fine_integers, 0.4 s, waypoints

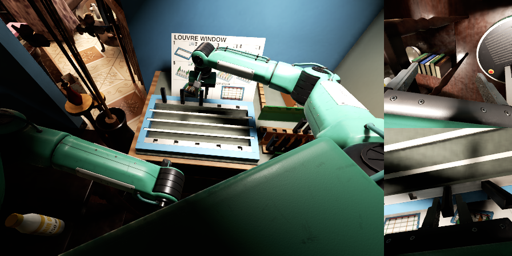R 649 -308 106, 0 0 -100, 49 87 0, 29. L 298 65 90, 16 46 -87, -66 -61 -44, 110. Base. Head -24 56. Camera 122 -31 713, 52 -23 -83, -40 -92 0
64923,-30849,10570,-7922,-30378,31,2920,29815,6489,9033,-24437,9878,280,11000,0,0,0,-4112,9687

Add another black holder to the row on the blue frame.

64927,-30913,11322,-7908,-30344,-10,2933,29817,6501,9031,-24437,9878,280,11000,-2,0,-2,-4118,9675
